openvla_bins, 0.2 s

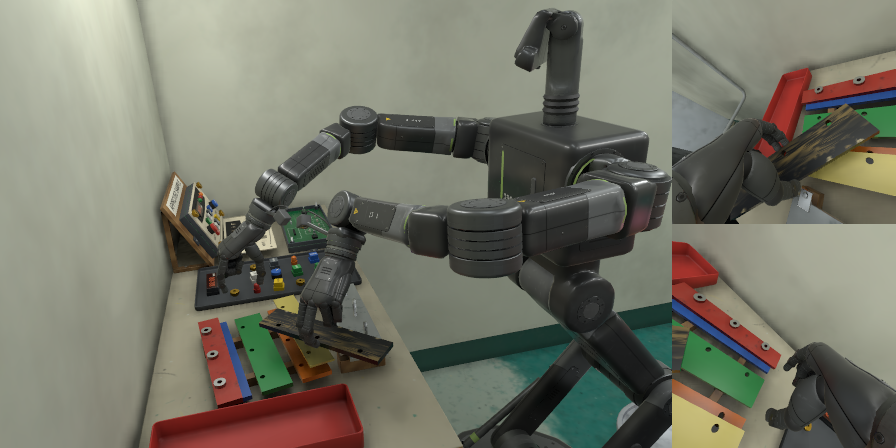R -207 131 1103, 6 92 38, -93 20 -32, 42, tips 15 8 124, 14 86 126, 6 44 74, -10 41 66, -22 39 59. L -25 194 923, 7 92 39, 54 -36 76, 52, tips 15 -14 124, 24 -81 125, 6 -81 125, -10 -42 56, -22 -42 51. Base. Camera 637, -7 -92 -38

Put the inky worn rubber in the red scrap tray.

128 128 128 128 128 128 112 128 128 128 128 128 128 128 128 128 128 128 128 128 128 128 117 139 109 125 102 117 99 128 128 128 128 128 128 128 128 128 128 128 128 128 128 128 128 128 128
